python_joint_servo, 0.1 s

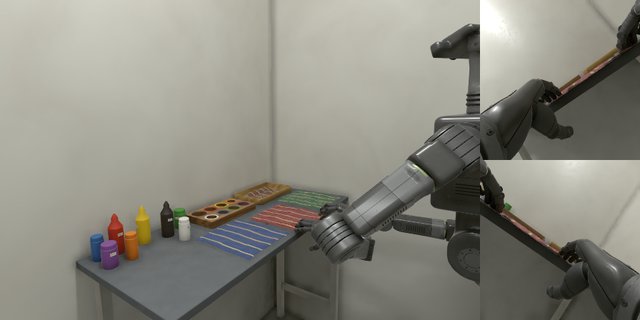R joints -7 5 -15 100 -7 -2 9, 490 -92 -23, 77 21 -61, 59 16 79, 71, tips 15 4 124, 21 90 126, 4 90 125, -13 89 122, -28 91 108. L joints 44 36 -101 104 -53 -83 114, 465 114 -23, 79 -1 -61, -61 0 -79, 71, tips 15 -4 124, 21 -89 125, 4 -90 125, -13 -90 122, -27 -90 109. Torso joints 322. Base. Camera -106 1029 448, 70 -70 -16, -71 -71 -3
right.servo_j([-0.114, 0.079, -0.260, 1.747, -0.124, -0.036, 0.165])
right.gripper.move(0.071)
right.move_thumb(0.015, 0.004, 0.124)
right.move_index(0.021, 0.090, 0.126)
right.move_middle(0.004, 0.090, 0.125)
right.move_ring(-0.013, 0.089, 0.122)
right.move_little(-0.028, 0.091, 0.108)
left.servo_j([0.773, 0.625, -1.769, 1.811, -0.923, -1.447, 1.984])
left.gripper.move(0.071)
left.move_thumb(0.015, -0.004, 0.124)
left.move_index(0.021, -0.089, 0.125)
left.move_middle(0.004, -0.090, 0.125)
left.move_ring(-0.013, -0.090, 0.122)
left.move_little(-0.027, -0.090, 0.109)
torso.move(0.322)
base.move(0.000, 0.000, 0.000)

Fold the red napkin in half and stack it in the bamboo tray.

right.servo_j([-0.121, 0.081, -0.260, 1.749, -0.125, -0.040, 0.165])
right.gripper.move(0.055)
right.move_index(0.020, 0.083, 0.126)
right.move_middle(0.003, 0.082, 0.125)
right.move_ring(-0.013, 0.090, 0.122)
left.servo_j([0.767, 0.627, -1.773, 1.819, -0.920, -1.450, 1.978])
left.gripper.move(0.056)
left.move_index(0.021, -0.083, 0.125)
left.move_middle(0.004, -0.082, 0.125)
left.move_little(-0.027, -0.092, 0.108)
